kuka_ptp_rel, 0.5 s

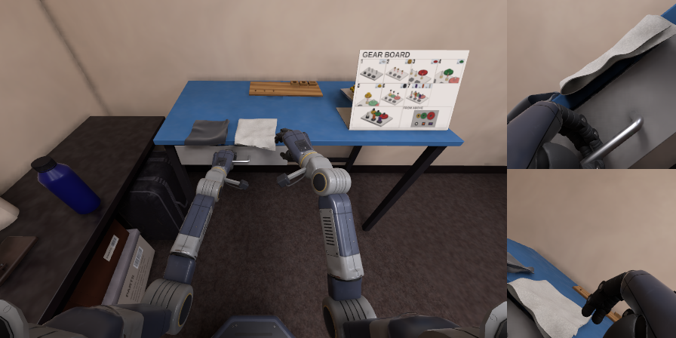R joints -3 21 -3 102 21 -43 -17, 621 -92 905, 66 23 -71, 67 24 70, 31, tips 15 23 124, 23 70 125, 6 70 125, -10 40 66, -21 39 59. L joints -9 26 -2 67 -6 -17 7, 705 92 752, 63 -10 -77, -76 11 -64, 4, tips 16 -42 123, 24 -63 125, 7 -60 125, -10 -40 59, -21 -40 53. Torso joints 461. Base. Head 0 46. Camera 115 0 1323, 69 0 -72, 0 -100 0

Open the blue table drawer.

R: PTP_REL {A1 -0.01, A2 -0.05, A3 0.00, A4 0.11, A5 -0.03, A6 -0.03, A7 0.02}
R: GRIP(31.4)
L: PTP_REL {A1 -0.54, A2 -3.97, A3 0.33, A4 5.37, A5 -0.64, A6 -1.40, A7 0.40}
L: GRIP(0.0)
L: SET_ring({ring_x -0.9, ring_y -1.6, ring_z -2.4})
L: SET_little({little_x -0.3, little_y -0.8, little_z -1.2})
